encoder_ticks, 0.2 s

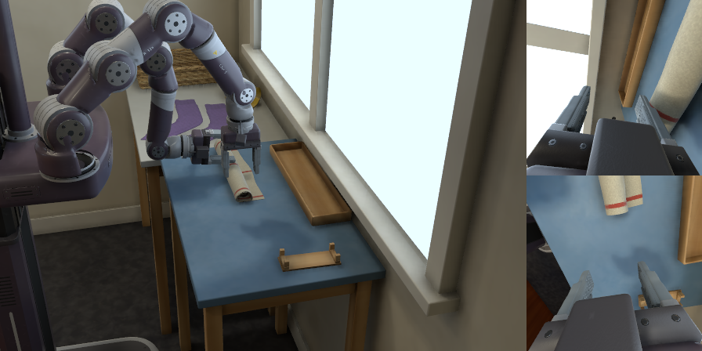R joints -19 47 -1 100 0 33 -72, 477 -50 155, 1 0 -100, 100 1 1, 70. L joints 0 43 79 69 0 -94 -90, 496 190 99, 99 0 -11, -11 0 -99, 72. Torso joints 809. Base. Camera 199 -1507 989, 20 84 -50, 98 -22 1
1837,2587,2036,3183,2046,2427,1230,70,2046,2534,2942,2830,2053,982,1024,72,809,0,0,2048

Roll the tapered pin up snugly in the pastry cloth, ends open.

1837,2587,2036,3183,2046,2427,1229,70,2046,2594,2942,2773,2053,937,1023,72,809,0,0,2048
